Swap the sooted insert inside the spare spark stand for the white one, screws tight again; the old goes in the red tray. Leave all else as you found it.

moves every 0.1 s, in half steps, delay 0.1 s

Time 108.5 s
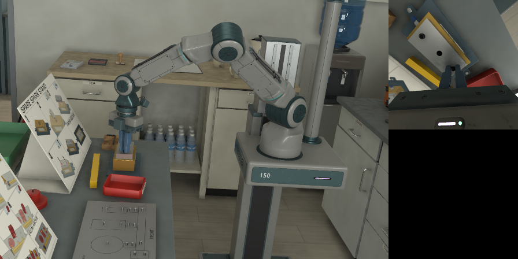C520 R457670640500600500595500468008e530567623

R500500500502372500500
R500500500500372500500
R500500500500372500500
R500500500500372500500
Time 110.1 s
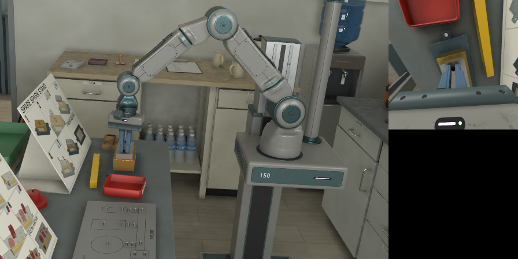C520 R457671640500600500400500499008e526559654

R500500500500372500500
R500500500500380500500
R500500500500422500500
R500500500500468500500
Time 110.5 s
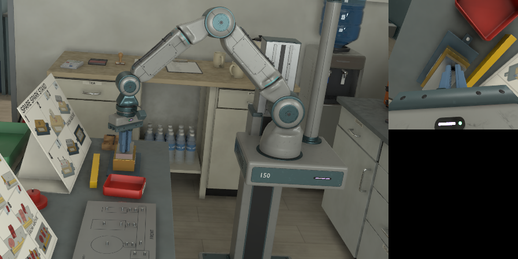C520 R457671640500600500437500422008e524560662

hold
hold
R500500500500548500510
R500500500500596500507
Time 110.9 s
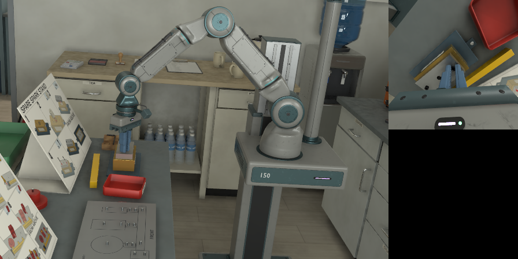C520 R457671640500600500449500414008e524560663

R500500498500620500500
R500500498500620500500
R500500500500620500500
R500500500500622500500
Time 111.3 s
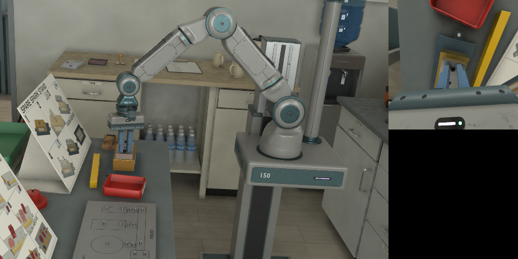C520 R457671640500600500404500471015e525559656

R500498500498622500500
R500498500498620500500
R500500500500620500500
R502502499500620500500
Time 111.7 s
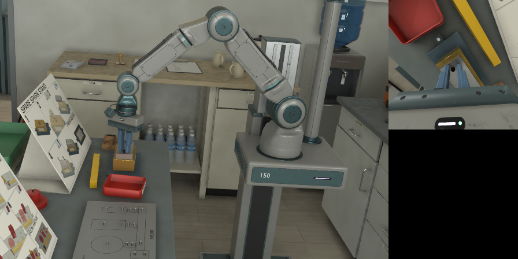C520 R457670640500600499415500553015e527559648

R500500498500622500500
R500500500498622500500
R500500500498620500500
R500500500498620500500e504508468
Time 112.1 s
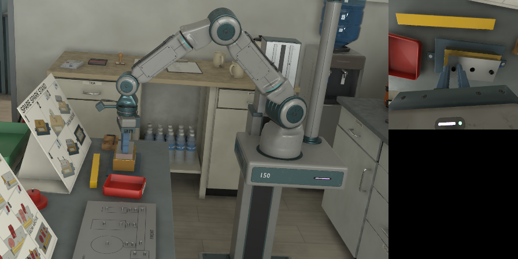C520 R457670639500600500494500600015e528561638

R500500500500620500500
R500500500500622498500
R500500500500622500500
R500500500498620500500
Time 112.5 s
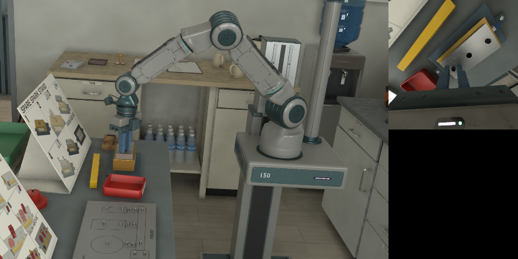C520 R457670640500600500563500578015e529562633

R502500500498620500500
R500500500500620500500
R500500498500620500500
R500500500500620500500
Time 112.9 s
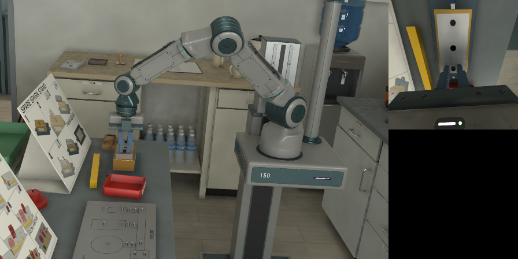C520 R457670639500600500600500494015e530567622

R500500500500622500500
R500500500500622500500
R500500500500622500500
R502500500500612500500
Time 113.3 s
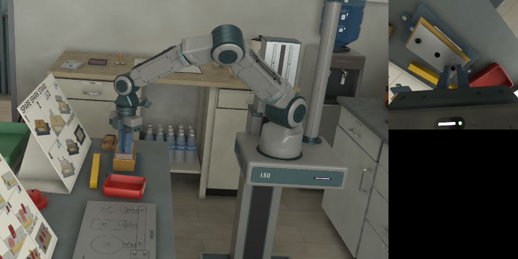C520 R457670639500600500569500428015e531571616

R500502500500574500500
hold
hold
hold
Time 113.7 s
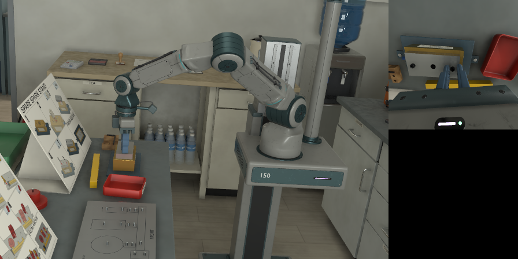C520 R457670639500600500522500402015e531574612

hold
R500498500500450500485
R500498500500400500500
R500498502500374500500
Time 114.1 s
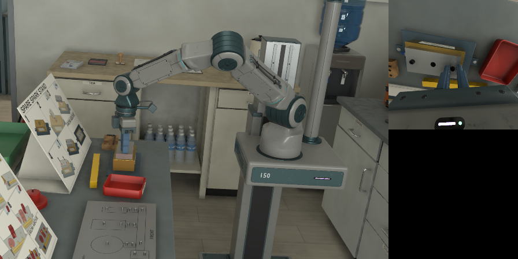C520 R457670640500600500542500409009e531573613

R500498500500372500500
R500498500500372500500
R500498500500372500500
R500498500500372500500
